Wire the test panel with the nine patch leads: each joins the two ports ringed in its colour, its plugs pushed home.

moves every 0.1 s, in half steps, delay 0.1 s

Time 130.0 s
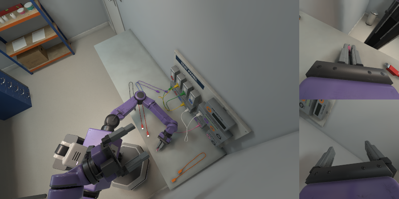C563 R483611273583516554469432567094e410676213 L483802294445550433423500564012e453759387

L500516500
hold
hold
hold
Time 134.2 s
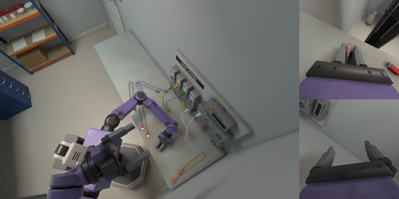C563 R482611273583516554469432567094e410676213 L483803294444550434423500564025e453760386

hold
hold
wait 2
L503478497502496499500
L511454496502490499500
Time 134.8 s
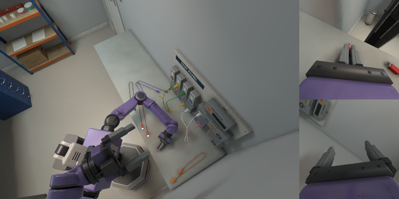C563 R483611273583516554469432567094e410676213 L483803294444550434424500565011e453760386

L527430493499472498500
L543424489500452500500
L559428488498434501500
L567436487498426501500
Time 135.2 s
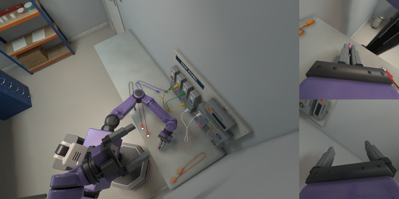C563 R483611273583516554469432567094e410676213 L488793292457551425413500550011e451757389

L574448489498422501500
L580456491499420498500
L582464492500418500500
L583470496500418500500
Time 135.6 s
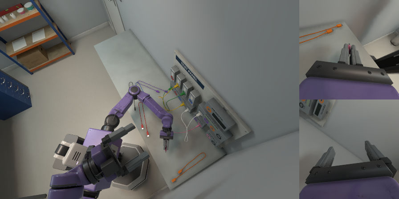C563 R483611273583516554469432567094e410676213 L501784291494551414400500506011e443752395

L582474499500418500500
L584478503499420498500
L582480503499420498500e509498495
L580482506499422498500e523508486
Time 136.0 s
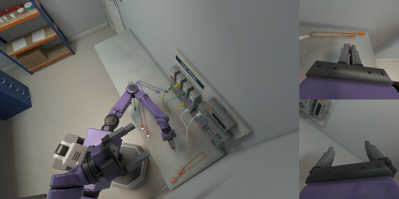C563 R483611273583516554469432567094e410676213 L515780291534551421408500460011e440749397

L581484508499422498500
L584486511499420498500
L587488514499418496500
L589490518501416496500
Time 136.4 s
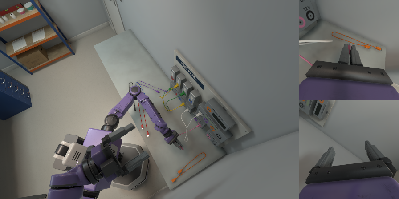C563 R483611273583516554469432567094e410676213 L528778292565551444435499424011e446751394

L588494520501416496500
L584496522499416498500
L585502525499416498500e581514406
L584506528502418499500e578508396
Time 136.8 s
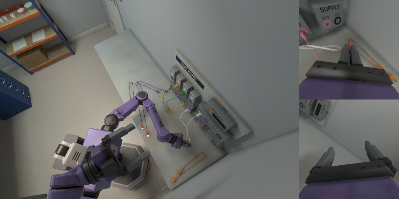C563 R483611273583516554469432567094e410676213 L543777295584550480478499403011e458754383

L583510530502420499500
L579514532502424499500
L571516532502434499500
L562518531502444499500
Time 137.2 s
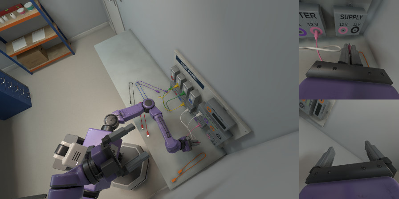C563 R483611273583516554470432567094e410675213 L557779300584550520523500403011e471755366

L550518529502458499500
L538516525500468500500
L523512517
L512506509
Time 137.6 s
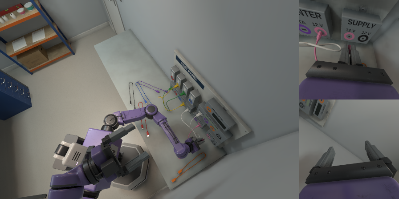C563 R483611273583516554469432567094e410675213 L566782305577550540546500411011e476754353

hold
hold
hold
L511500507502498499500
L524498513503498497500
